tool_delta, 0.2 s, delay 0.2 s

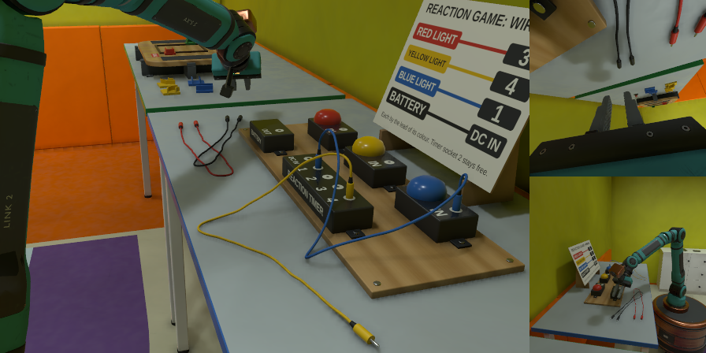R -57 308 1320, 6 64 77, -100 6 3, 22. Camera 418, 0 39 92, 100 -1 0

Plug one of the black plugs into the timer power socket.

R504511556502494509500
